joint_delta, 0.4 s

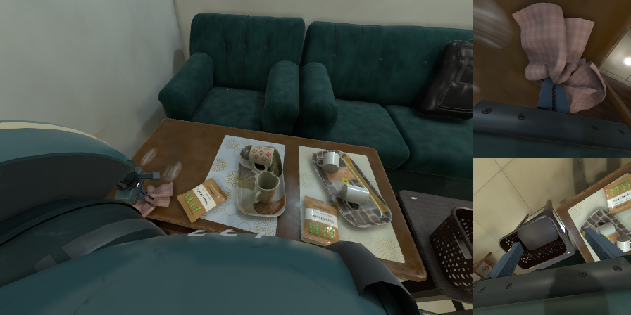R joints 111 73 -97 99 -82 102 -153, 424 -402 844, 0 0 -100, 0 100 0, 110. L joints 70 104 -125 116 -129 39 -28, 191 501 519, 9 12 -99, -87 -48 -14, 3. Torso joints 173. Base. Head 32 49. Camera 96 40 1099, 56 35 -75, 52 -85 0

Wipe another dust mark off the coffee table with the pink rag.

R501499500500500501501500 L504416494556448568641497 B500500500
